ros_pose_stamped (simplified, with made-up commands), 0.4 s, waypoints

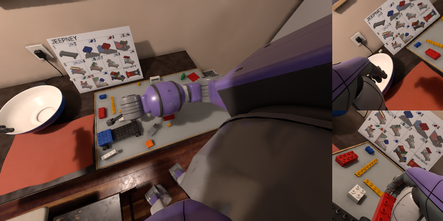R 430 -85 88, 0 2 -100, 97 -24 0, 57, tips 15 11 125, 24 83 125, 7 83 125, -10 43 56. L 515 309 222, 0 0 -100, -87 50 0, 96, tips 15 12 123, 21 -106 124, 4 -106 125, -13 -107 122. Base. Head -41 61. Camera 122 -43 580, 37 -32 -87, -66 -75 0
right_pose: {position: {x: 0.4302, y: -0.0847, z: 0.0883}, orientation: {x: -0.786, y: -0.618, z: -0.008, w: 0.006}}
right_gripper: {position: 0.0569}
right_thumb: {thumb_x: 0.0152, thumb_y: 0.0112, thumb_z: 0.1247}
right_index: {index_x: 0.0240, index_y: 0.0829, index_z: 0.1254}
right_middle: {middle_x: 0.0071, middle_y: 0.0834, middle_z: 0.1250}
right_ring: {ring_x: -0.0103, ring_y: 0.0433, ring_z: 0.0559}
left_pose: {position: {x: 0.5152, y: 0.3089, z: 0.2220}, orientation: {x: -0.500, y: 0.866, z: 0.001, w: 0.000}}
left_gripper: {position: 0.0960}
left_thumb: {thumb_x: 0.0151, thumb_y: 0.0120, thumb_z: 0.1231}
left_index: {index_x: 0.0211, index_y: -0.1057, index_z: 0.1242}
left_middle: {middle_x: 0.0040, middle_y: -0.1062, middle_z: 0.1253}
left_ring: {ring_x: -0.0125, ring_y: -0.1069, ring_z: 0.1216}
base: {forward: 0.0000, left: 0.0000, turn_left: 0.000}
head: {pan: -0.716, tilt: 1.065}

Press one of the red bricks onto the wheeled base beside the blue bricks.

right_pose: {position: {x: 0.4131, y: 0.0020, z: 0.0825}, orientation: {x: -0.803, y: -0.596, z: -0.012, w: 0.007}}
right_gripper: {position: 0.0421}
right_thumb: {thumb_x: 0.0212, thumb_y: 0.0572, thumb_z: 0.1097}
right_index: {index_x: 0.0216, index_y: 0.0575, index_z: 0.1215}
right_middle: {middle_x: 0.0051, middle_y: 0.0604, middle_z: 0.1190}
right_ring: {ring_x: -0.0103, ring_y: 0.0434, ring_z: 0.0559}
left_pose: {position: {x: 0.5151, y: 0.3087, z: 0.2216}, orientation: {x: -0.500, y: 0.866, z: 0.001, w: 0.000}}
base: {forward: 0.0001, left: 0.0000, turn_left: 0.000}
